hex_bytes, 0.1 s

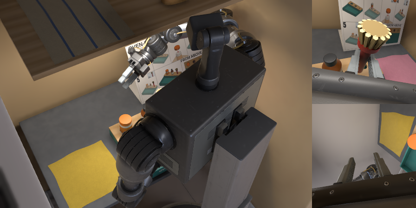R -121 1157 1070, -63 38 -68, 24 92 30, 45. L 35 1324 1108, -6 39 92, 100 -2 7, 21. Base. Camera 2306, 1 77 64, 100 -1 0

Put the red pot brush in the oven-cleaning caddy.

8008008008008008009777DE80B80F7F17E2800E9D800800800
